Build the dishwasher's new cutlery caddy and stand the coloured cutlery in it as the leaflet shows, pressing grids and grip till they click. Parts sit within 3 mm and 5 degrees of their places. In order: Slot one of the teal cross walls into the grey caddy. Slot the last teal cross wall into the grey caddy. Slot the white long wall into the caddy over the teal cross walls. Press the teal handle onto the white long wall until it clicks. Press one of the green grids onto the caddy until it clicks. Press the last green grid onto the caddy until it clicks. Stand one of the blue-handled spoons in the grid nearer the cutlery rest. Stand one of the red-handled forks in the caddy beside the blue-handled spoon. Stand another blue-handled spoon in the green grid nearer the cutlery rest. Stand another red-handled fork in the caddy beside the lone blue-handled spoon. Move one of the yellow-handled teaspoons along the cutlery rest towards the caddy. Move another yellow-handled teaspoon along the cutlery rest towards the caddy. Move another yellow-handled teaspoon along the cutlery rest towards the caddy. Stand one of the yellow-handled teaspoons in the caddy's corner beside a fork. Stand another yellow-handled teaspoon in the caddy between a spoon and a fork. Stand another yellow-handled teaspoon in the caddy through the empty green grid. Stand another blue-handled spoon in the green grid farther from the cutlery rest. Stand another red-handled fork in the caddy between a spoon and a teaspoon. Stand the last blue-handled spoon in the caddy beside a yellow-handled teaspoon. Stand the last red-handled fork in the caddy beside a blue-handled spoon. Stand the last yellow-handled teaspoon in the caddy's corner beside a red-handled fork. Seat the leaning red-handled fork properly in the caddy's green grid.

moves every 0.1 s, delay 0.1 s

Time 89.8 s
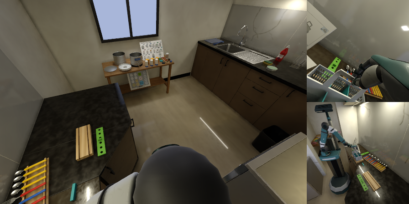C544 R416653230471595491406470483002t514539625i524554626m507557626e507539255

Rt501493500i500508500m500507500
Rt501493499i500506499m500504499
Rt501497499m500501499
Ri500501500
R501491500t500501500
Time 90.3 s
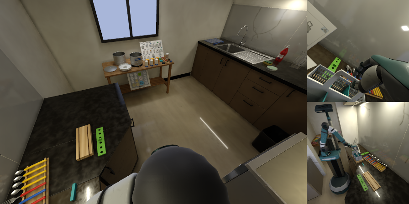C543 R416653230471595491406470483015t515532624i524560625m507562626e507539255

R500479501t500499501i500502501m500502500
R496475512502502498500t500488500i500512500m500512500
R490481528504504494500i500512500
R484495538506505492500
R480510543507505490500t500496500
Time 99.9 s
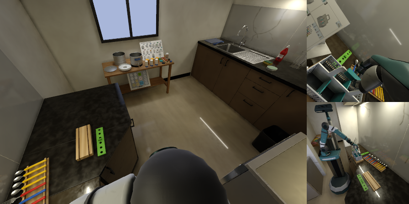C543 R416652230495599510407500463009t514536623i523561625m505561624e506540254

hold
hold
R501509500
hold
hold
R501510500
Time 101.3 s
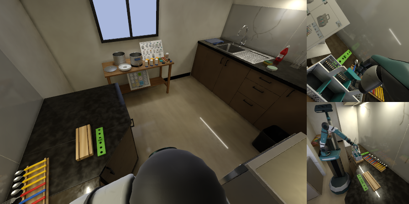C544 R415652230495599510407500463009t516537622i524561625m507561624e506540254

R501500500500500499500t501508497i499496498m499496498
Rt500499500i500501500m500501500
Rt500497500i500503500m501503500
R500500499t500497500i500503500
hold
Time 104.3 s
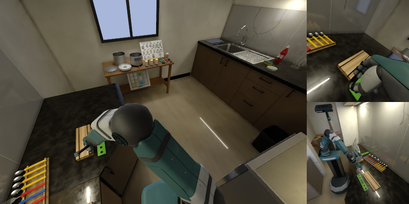C543 R405675332483596477439509579023t515528624i524566625m507566625e486560295

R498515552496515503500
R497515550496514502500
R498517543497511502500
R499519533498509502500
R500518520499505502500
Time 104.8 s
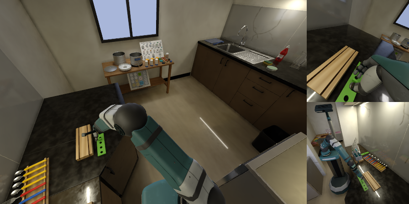C544 R403685358473593474462514591023t515528624i524566625m507566625e483573307

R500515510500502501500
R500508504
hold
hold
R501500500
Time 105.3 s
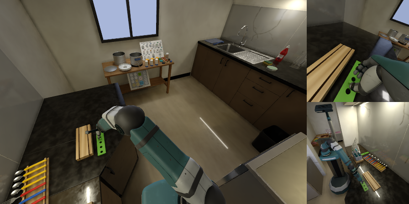C543 R403689361472593475464514592023t515528624i524566625m507566625e482577309

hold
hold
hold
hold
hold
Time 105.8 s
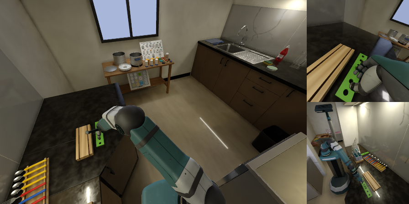C543 R403689361472593475464514592023t515528624i524566625m507566625e482577309

hold
hold
R498493503
R495488507
R494493508501499500500
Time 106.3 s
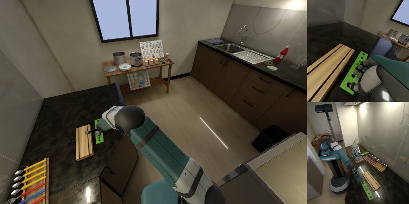C543 R402687362472593475464514592023t515528624i524566625m507566625e482576309

R494501507
R496507505
R499508502
R501505500
hold
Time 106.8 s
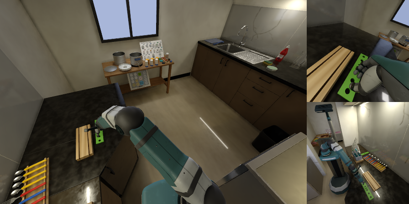C543 R400688364472593476463513592023t515528624i524566625m507566625e481579310

hold
hold
hold
R495497510
R491494520501500500500
R488491526501500499500
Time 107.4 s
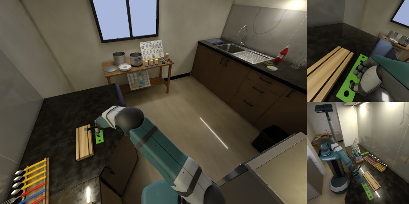C543 R398687369472593477463512592023t515528624i524566625m507566625e481582311

R486489529501500499500
R487495527
R490503522501500500500
R494508514
R498510506
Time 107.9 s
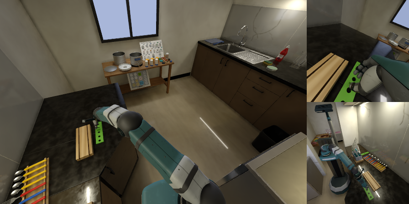C544 R392687381474594478463512592023t515528624i524566625m507566625e479593316

hold
R500502500
hold
hold
hold
R501510501
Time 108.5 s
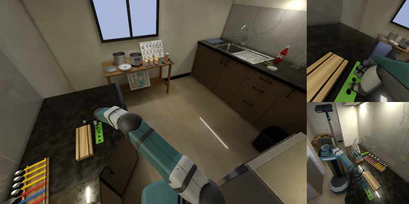C543 R392688381473594478463511592023t515528624i524566625m507566625e478595316

R501520501
R500521500
R500516500
R500508500
hold
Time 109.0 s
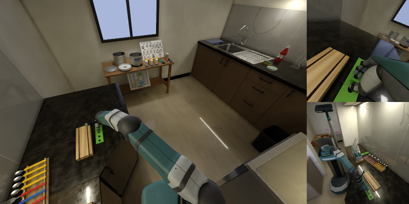C543 R392697382474594478463511592023t515528624i524566625m507566625e477601317

hold
Rt500504500i500496500m500496500
hold
Rt500504500
Rt500504500i500496500m500496500
Ri500496500m500496500
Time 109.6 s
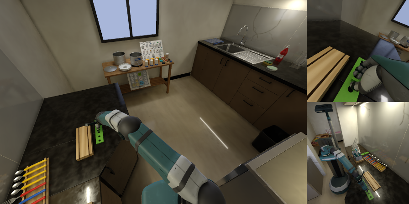C543 R392697382473594478463511592016t516532624i524563625m507562625e477601317

Rt499503500m500496500
Rt499503500i500496500m500496500
Rt500504500i500496500m500496500
Rt500504500i500496500m500496500
Rt500499500i500496500m500501500
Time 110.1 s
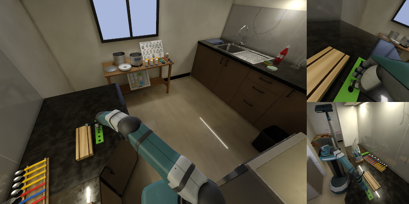C543 R392697382473594478463511592006t515535624i524557625m507557625e477601317

Rt500501500i500498500m500499500
Rt501508497i499497499m499496498
Rt502517495i499495498m499492497
Rt502521492i498492496m499491495
R500499500
R500490500i498491497m499490496
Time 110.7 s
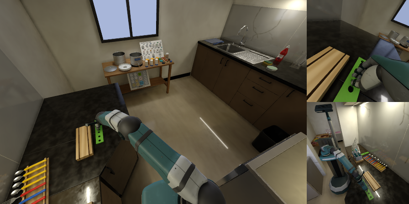C543 R392697382473594478463511592003t515537624i523555625m506556625e477601317

R501480500
R501474500i498491497
R500474500
R500484500
R500494500
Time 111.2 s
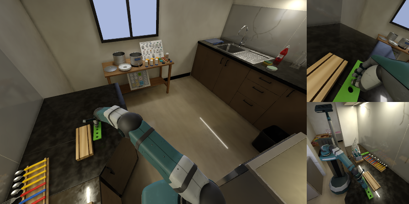C543 R392686382473594478463511592003t515538624i523556626m505555626e479593316

hold
hold
R503487498499501500500
R508476494499502500500
R520473485498503500500
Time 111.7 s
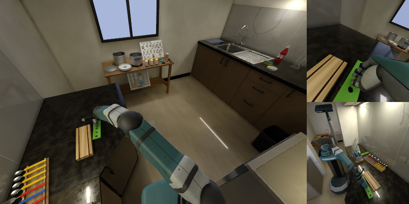C544 R394681380473594478465512593003t515538624i523556626m505555626e480588315

R530477477496505500500t501517494i498490496m500490495
R536482472495506500500
R539486470495506500500
R539486469495506500500
R538483469494507500500
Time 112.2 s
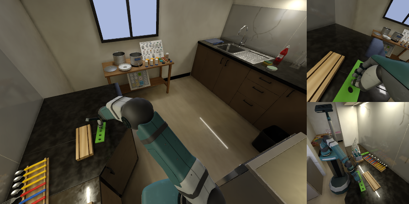C544 R413671366469591474475518595003t515538624i523555626m506555626e491564306

R538481470494507500500
R537481471494507499500
R537482471494507499500
R536484472495507499500
R530487476496506500500
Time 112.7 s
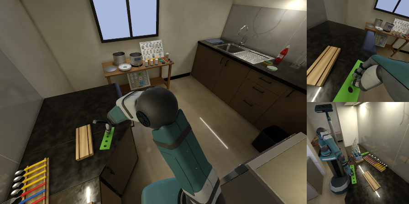C543 R433661349464588470488527595003t515538624i523555626m506555626e505547294

R523489481496505500500
R513494490
hold
hold
hold
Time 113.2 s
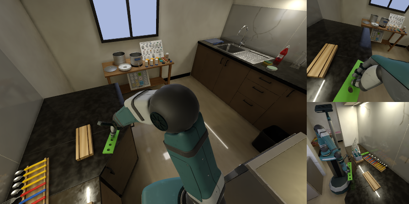C544 R439658344463587469492530595003t515538624i523555626m506555626e510543290

R500499499
B492500504
R500500500 B479500510
B465500511
B454500513
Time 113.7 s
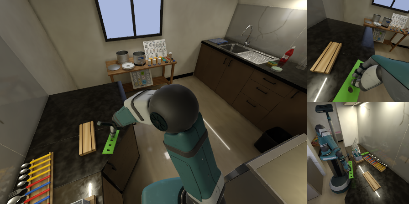C544 R439658344463587469492531595003t515538624i523555626m506555626e511543290

R501499500500500500500 B446500518
Rt500517494 B442500522
B442500523
B445500523
B453500521
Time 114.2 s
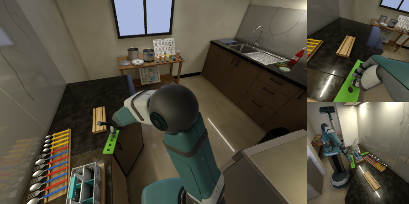C543 R439658344463588469492531595003t515538624i523555625m506555626e510543291

R500500501 B463500517
R500500501 B476501511
B489501505
B490501511
B480500523
